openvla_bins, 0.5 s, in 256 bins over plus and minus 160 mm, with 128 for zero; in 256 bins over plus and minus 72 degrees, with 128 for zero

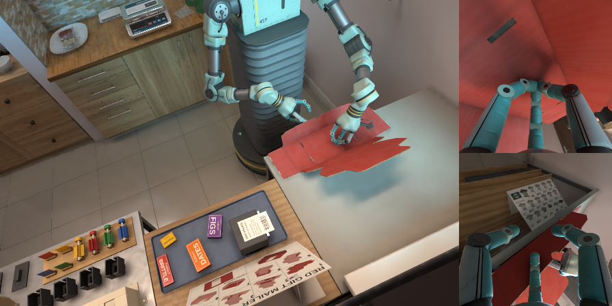R 354 -166 1245, 84 42 34, 50 -34 -80, 60, tips 0 -39 146, 34 19 147, -33 17 147. L 475 -51 1173, -18 71 68, 35 69 -63, 0, tips 0 8 144, 5 0 143, -4 -1 144. Base. Camera 1802, -16 -55 -82

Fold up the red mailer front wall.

139 161 108 137 96 138 116 128 128 128 128 128 128 128 130 128 128 128 128 128 128 128 60 128 127 128 126 128 127 129 128 127 128 128 128
